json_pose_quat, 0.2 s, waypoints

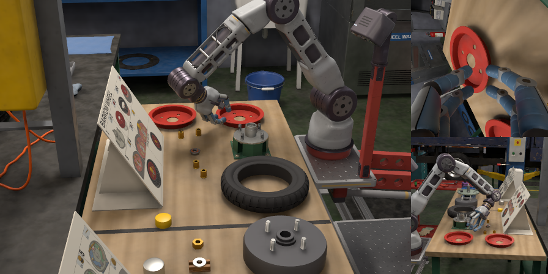R 711 12 61, -52 -53 -67, 47 47 -74, 19, tips 18 -18 147, 18 18 147, -18 18 146, -18 -17 146. Base. Camera 869 1739 866, -5 -89 -46, -100 6 -1
{"arm": {"position": [0.711, 0.012, 0.061], "rotation": [0.154, -0.348, -0.845, 0.376], "gripper": 0.019, "thumb": [0.018, -0.018, 0.147], "index": [0.018, 0.018, 0.147], "middle": [-0.018, 0.018, 0.146], "ring": [-0.018, -0.017, 0.146]}, "base": [0.000, 0.000, 0.000]}

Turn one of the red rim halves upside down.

{"arm": {"position": [0.708, 0.010, 0.040], "rotation": [0.155, -0.348, -0.845, 0.376], "middle": [-0.018, 0.018, 0.147], "ring": [-0.018, -0.018, 0.147]}}
